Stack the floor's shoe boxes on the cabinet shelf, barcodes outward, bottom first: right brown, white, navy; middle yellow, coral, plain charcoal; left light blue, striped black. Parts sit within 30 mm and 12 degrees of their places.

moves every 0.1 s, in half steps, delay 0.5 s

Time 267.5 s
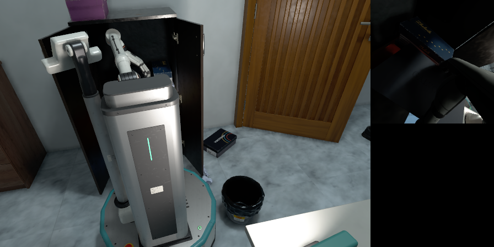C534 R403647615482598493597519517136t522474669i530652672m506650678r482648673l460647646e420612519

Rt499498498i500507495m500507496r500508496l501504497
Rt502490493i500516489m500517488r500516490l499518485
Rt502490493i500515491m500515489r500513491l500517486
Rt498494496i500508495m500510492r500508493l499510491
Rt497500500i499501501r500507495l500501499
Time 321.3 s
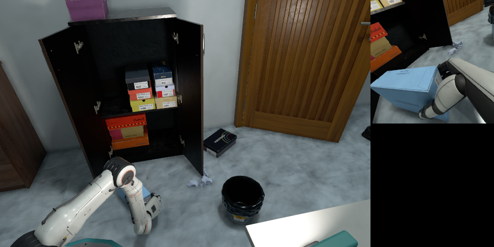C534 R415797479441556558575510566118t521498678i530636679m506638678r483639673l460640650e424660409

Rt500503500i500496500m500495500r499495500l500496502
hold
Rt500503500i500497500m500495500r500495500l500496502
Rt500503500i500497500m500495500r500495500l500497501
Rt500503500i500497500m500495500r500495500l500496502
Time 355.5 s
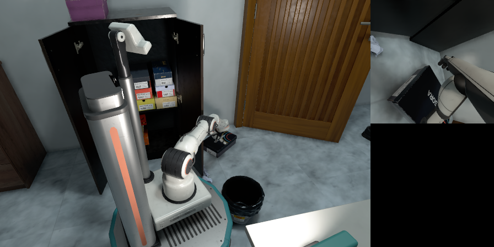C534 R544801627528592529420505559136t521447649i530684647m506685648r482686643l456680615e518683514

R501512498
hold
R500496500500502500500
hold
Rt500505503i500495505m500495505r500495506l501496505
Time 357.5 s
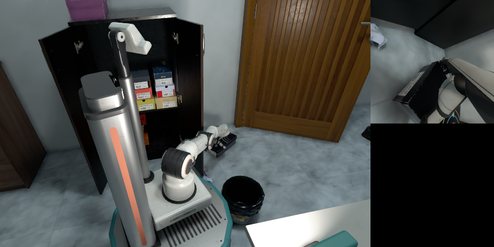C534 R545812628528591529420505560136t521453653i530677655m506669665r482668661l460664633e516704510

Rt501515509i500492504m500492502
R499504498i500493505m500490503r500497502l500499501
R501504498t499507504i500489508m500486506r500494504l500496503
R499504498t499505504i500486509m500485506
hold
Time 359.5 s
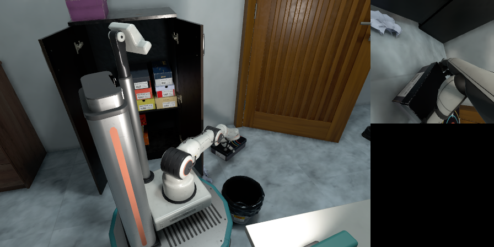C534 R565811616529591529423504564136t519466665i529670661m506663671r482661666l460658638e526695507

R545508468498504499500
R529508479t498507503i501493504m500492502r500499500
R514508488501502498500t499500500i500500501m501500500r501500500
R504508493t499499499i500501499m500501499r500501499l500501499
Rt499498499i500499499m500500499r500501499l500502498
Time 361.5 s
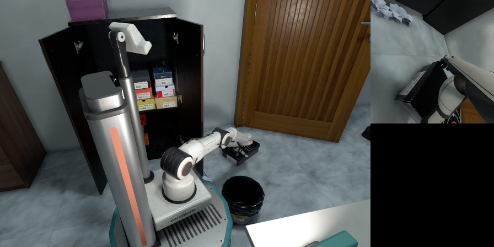C534 R586811602532591526428505569136t520450651i530684647m506685648r482686643l456679617e536693500

R499460498
R500476500
R500486500
hold
R500496500
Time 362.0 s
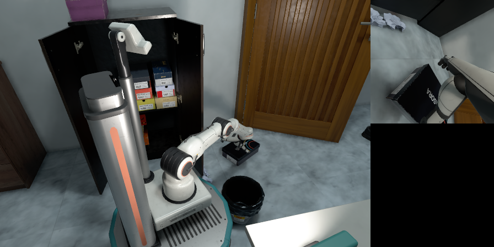C534 R586797602532591527428505569136t522447649i530684647m506686648r482686643l456679617e537677501

hold
hold
hold
R489496482503500505500t500506504i500495506m500494506r500494506l502494507
R477496464506498508500t500510509i500489512m500488512r500489512l503490512
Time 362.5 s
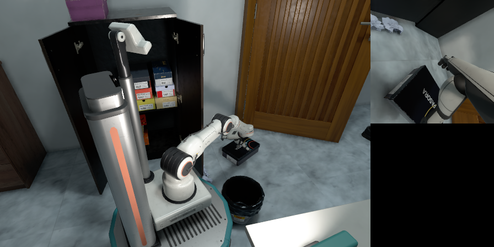C534 R586793602532591526428505569136t521448649i530684647m506686648r482686643l456679617e537671501

R467494450510498509500t500511511i500489512m500488511r500488512l502494507
R453494440513500512500t500505505i500498501m500499500r500495505
R440496436519500512500t500500501i500498501m500499501r500498502l500499500
R433498438525502507500t500502502m500500501r500499501
R437506452528504498500t500509504i500493505m500495503l500501499
R451514469528508490500t500499499i500499502m500498502
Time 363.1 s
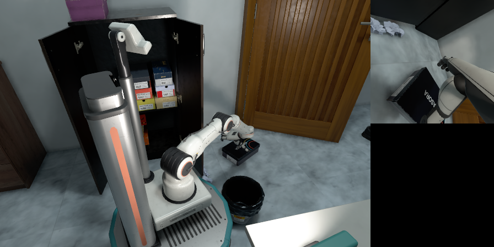C534 R583792599529591528427502569136t521453653i530679653m506679655r482680650l459671626e538667500

R469526486526508483500t500499500i500501499m500500501
R484532499523508478500t500505504i500498501m500498501
R493538508518508474500t500499500i500500501m500499500
R500542515515506471500t500501500i500499501m500498501
R501542517513506470500t500496497i500501499m500501500
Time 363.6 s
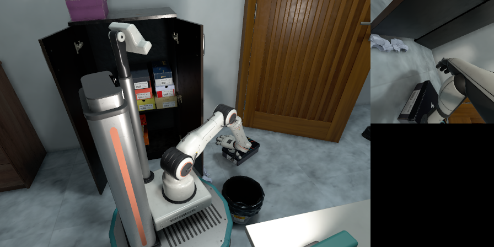C534 R568792584525585546429484568136t521461661i530672660m506674660r483673656l460666632e540653495

R501540517512506472500
R500536515509504476500i500501500
R501530511506502479500
R502522509505502485500
R500514506503502489500t500496498
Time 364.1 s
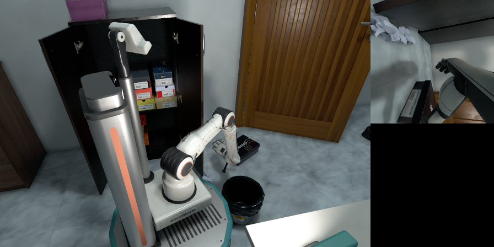C534 R565801585545568558431485570136t522462663i530671661m506671662r483673656l460668630e538661499

R499506504
R499502504502500499500
hold
hold
hold
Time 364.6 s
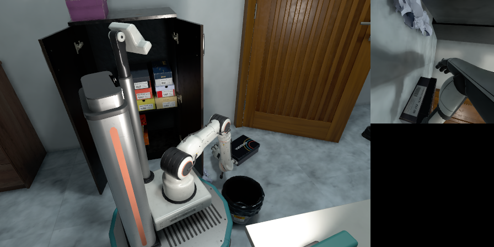C534 R566809588560553561431495572136t522464663i530672661m506672661r483673656l460668630e535674504

R507512504t500498499
R516530509
R521540513
R525540514
R523532513
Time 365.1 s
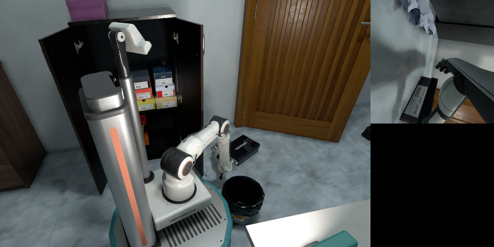C534 R566810589561550561431495573136t521462662i530672661m506672661r483673656l460668630e534676504

R521524515
R521512515
R521506515
R521502515
R517504513
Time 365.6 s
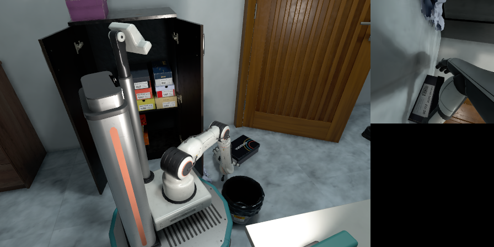C534 R570819592561550561431495573136t521461662i530672661m506672661r483673656l460668630e535686503

R512500510
hold
hold
Rt500503502i500497503m500497503r500497503l501496504
Rt500506502i500494504m500495504r500495505
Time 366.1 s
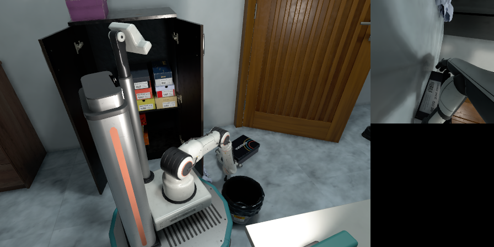C534 R576823596561550561431495573136t521461662i530672661m506672661r483673656l460668630e535693501

Rt500504502i500497502m500498502r500494504l500497503
Rt500503502i500499500m500501499r500497501l500498502
Rt500504502i500497501m500499500r500498501l500496503
Rt500505502i500497502
Rt500505502i500497502l500498502
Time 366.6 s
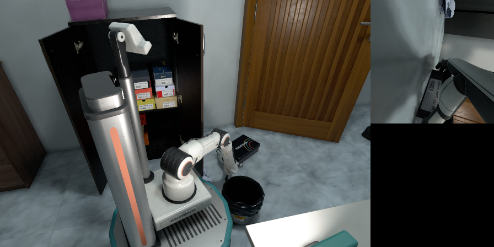C534 R578823597561550561431495573136t521462662i530670663m506671663r483672658l460665632e535695501

Rt500505502i500498501m500498501
Rt500505502i500498501r500498501
Rt500506502i500498501m500498501l501498501
Rt500507503i500497502m500498502l501498502
Rt500507503i500497502m500497502l501498502
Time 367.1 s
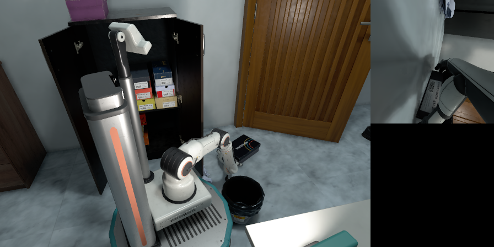C534 R578823597561550561431495573136t521467665i530665665m506668665r483668661l460661636e535695501

Rt500508503i500496502l501497502
Rt500509503i500495502m500497501r500497501l501497502
Rt500510503i500495502m500497501
R501498498499500498500t500511504i500495502m500497501l501501499
Rt500512504m500497501
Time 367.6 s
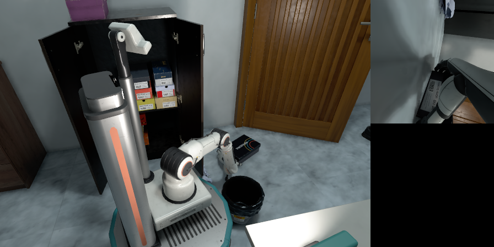C534 R578823597561550561431495573136t521472667i530662667m506665667r483669661l459660637e535695501

R500500500t499512505i499494503m500496502r500497501l502502499
Rt498513505m500495502
Rt498514505i499493503
Rt499516505i499492503m500494502l503499501
Rt500517505i499491503
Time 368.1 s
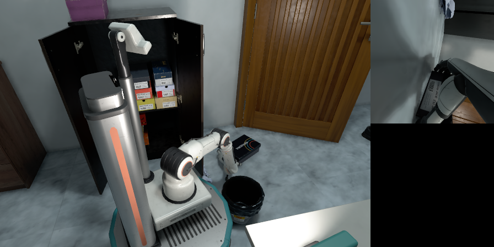C534 R578823597561550561431496572136t523474667i530660668m506664668r482668661l459656640e535695501

Rt500518505m501494502r500496502
R502496501t500519506m501494502
R502486501t499520506i499491504m501493502
R501472502t499521506i499490504r500496502
R501458502t497523506m500492502r500495502
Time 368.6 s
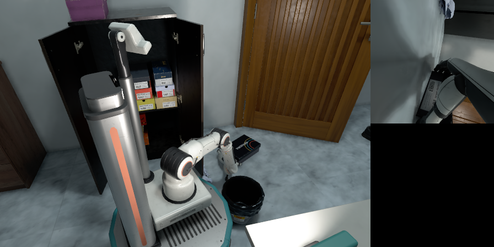C534 R577823597561550561431495572136t521475668i530660669m505663669r482667661l459657639e535694501

R500450500t496524506i499490504
R497440497t496525506i499490503m501491502r501494502l502500500
R495428496t495526506m501490502l502499500
R491412495t496527506i498493502r501494503
R492398491
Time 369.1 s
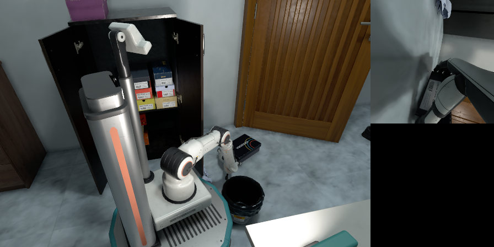C534 R578820597561550561431496572136t524475669i530658670m505663669r482667661l459656640e535691501

R501394484500504500500t496528506m502489503r501493503l503498501
R512400472502508501500r501491504
R526410456502514501500
R537422440501518498500
R541430431501518498500
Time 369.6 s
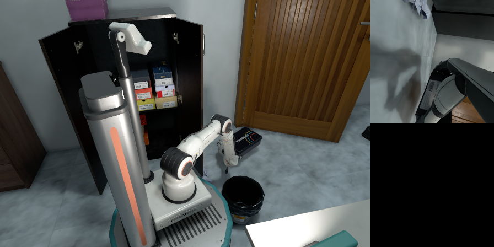C534 R576801595561550561431496572136t523476670i530653672m505663670r482667661l459656639e536673503

R541436427501518498500
R541438425501518498500i498495502r500490504
R540440422501516498500
R541440420501516498500
R539442418501516498500
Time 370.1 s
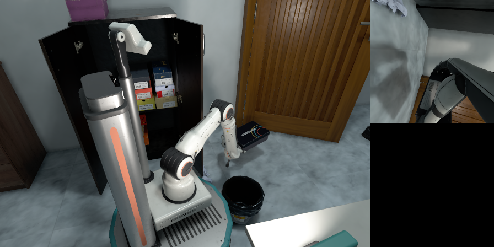C534 R582777583567551554439495579136t522476670i530653672m505663670r483667662l460656639e536647497

R538444415499516498500t495528506i497496501m502489502r501490504
R534450414499514498500
R533452412501514498500
R531452409501512498500
R530454407501512498500
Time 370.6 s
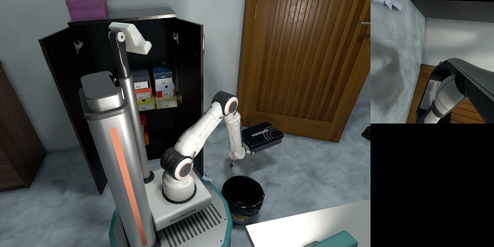C534 R593761562574551544452495587136t523476670i530653673m505663670r482667662l459656639e537630484

R526458406501512498500t494528506m503489502r501489505l502498502
R525462403499510498500
R523464402498508499500
R519466401500508500500i497497501r501487505
R515468400
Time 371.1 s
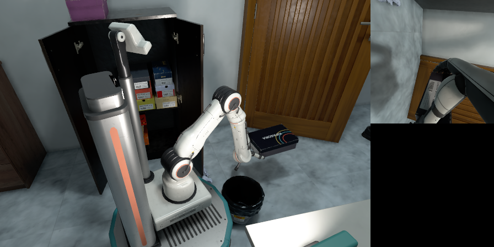C534 R602747537579550536461495592136t522476670i530653672m505663670r483667662l460656639e536616468

R513472402499506498500
R510476405
R508482419
R505486433
R503490449
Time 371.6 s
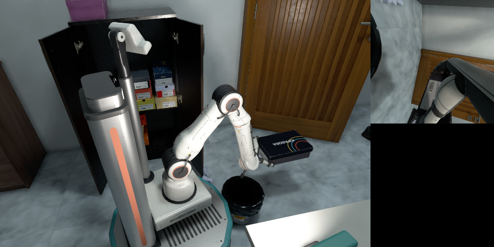C534 R607738510581551530468495594136t522476670i530653672m506662670r483666663l459655640e533607451

R501492463i497498500r501486505
R502494480
R500496492
R501498496
hold
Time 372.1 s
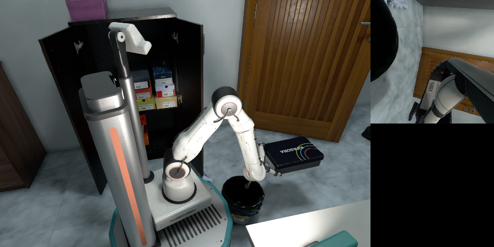C534 R609733488581550529469495595136t522476670i530653673m506662670r483666663l459655640e530602437

R500498500501502498500
hold
hold
B499500500
B494499502
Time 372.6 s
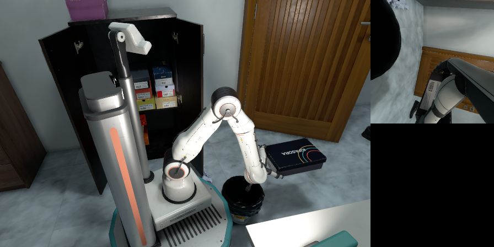C534 R609732484582551528470496595136t522476670i530653672m506662670r482666663l459655641e529602434

Rt494529506i498499500m501489502r502485506l503500500 B486499507
R499498498 B475498512
B465497516
B456495520
B449495523
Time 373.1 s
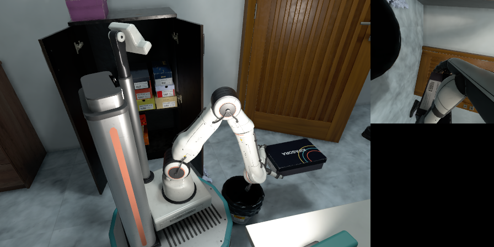C534 R609732484582550528470496595136t522476670i530653672m506662670r482666663l459655641e529602435

B443494526
B438493529
B436493530
Rt493529506r501484506 B435493531
B434493531
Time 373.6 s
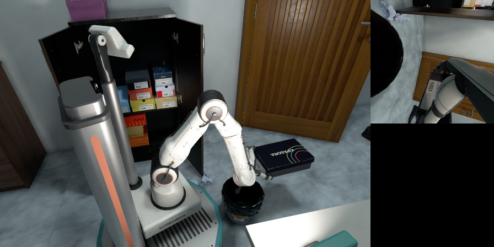C534 R590733482580550532465496594136t522476670i530654672m506662670r483666663l459655641e516602429

B436492530
B438493529
B443494527
B450495523
R500498500 B458496519
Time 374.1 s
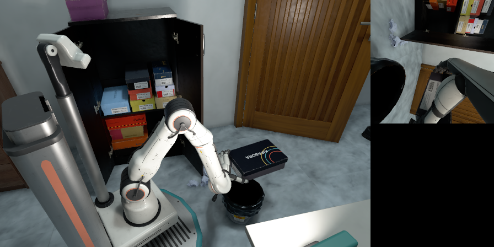C534 R554733476576550541455496589136t522476670i530654672m506662670r483666663l459655641e487602416

B466496516
B475497512
B486499507
hold
hold
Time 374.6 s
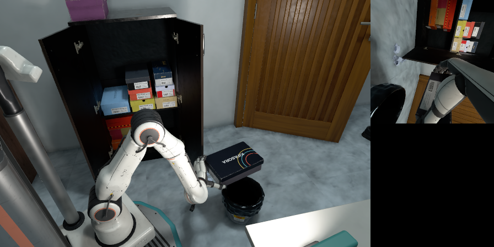C534 R523732467572550549446496584136t522476670i530654672m506662670r482666663l459655641e461602400

hold
hold
R482492503501492498500
R464484510501484498500
R445476515501478498500
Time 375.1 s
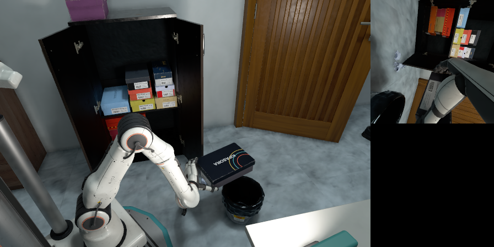C534 R514732464570550551443496582136t522476670i530654672m506662670r482666663l459655641e452602393

R434470520502472501500
R422464525502468501500
R417460527500466500500
R414458529500464500500
R414456529502462501500
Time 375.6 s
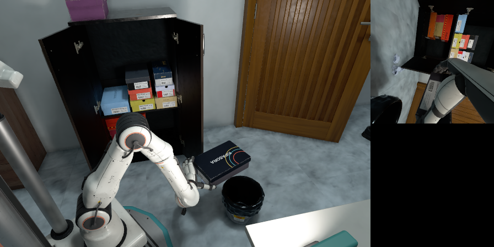C534 R509730466566550556437496578136t522476670i530654672m506662670r482666663l459655641e451601393

R416456531502464499500
R417456532502466499500
R417454534502466501500
R419454534502466501500
R418452536502468501500
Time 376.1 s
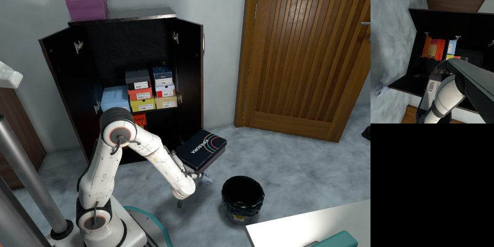C534 R485720474546550573416496555136t522476670i530654672m506662670r482666663l459655641e440595392

R420452537502470501500
R420452539502470501500t493530506m500489502r502484506l503501499
R420452539502472501500
R420452539504474501500
R417450540504474501500
